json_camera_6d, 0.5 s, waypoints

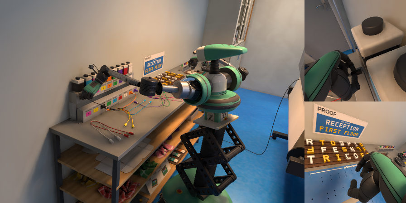R 336 -294 2134, -34 83 45, -31 -55 77, 12, tips 17 28 107, 17 66 108, 6 43 75, -10 41 66, -22 39 60. L -421 -14 1521, -40 78 49, 43 -31 85, 0, tips 15 -37 105, 18 -59 108, 6 -45 63, -10 -42 56, -22 -41 51. Base. Camera 756, 9 -92 -39
{"right": {"position": [0.336, -0.294, 2.134], "rotation": [-0.889, -0.120, -0.443, -0.312, -0.550, 0.775], "gripper": 0.012, "thumb": [0.017, 0.028, 0.107], "index": [0.017, 0.066, 0.108], "middle": [0.006, 0.043, 0.075], "ring": [-0.010, 0.041, 0.066], "little": [-0.022, 0.039, 0.060]}, "left": {"position": [-0.421, -0.014, 1.521], "rotation": [-0.810, -0.549, 0.208, 0.428, -0.310, 0.849], "gripper": 0.000, "thumb": [0.015, -0.037, 0.105], "index": [0.018, -0.059, 0.108], "middle": [0.006, -0.045, 0.063], "ring": [-0.010, -0.042, 0.056], "little": [-0.022, -0.041, 0.051]}, "base": [0.000, 0.000, 0.000]}

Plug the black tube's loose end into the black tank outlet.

{"right": {"position": [0.334, -0.294, 2.135], "rotation": [-0.888, -0.113, -0.445, -0.317, -0.551, 0.772], "gripper": 0.012, "thumb": [0.017, 0.028, 0.107], "index": [0.017, 0.067, 0.108], "middle": [0.006, 0.043, 0.074], "ring": [-0.010, 0.040, 0.066], "little": [-0.021, 0.039, 0.060]}, "left": {"position": [-0.428, -0.017, 1.527], "rotation": [-0.826, -0.527, 0.199, 0.407, -0.315, 0.857], "gripper": 0.000, "thumb": [0.021, -0.063, 0.086], "index": [0.024, -0.034, 0.088], "middle": [0.006, -0.045, 0.063], "ring": [-0.010, -0.042, 0.057], "little": [-0.022, -0.041, 0.051]}, "base": [0.000, 0.000, 0.000]}
